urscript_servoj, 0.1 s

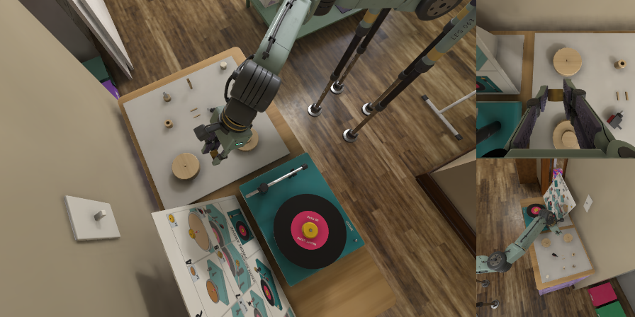R joints 41 103 -86 60 82 -79 -138, 962 -156 107, 42 -17 -89, -37 -93 0, 27. Torso joints 618. Base. Camera 1047 31 683, -19 -22 -96, -67 75 -4
servoj([0.7152, 1.7985, -1.5076, 1.0400, 1.4275, -1.3824, -2.4130])
rq_move(198)
set_torso([0.618])
set_base([0.000, 0.000, 0.0000])

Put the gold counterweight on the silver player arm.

servoj([0.5903, 1.8167, -1.5333, 0.9576, 1.4252, -1.3888, -2.3810])
rq_move(255)
set_torso([0.617])
set_base([0.000, 0.000, -0.0001])
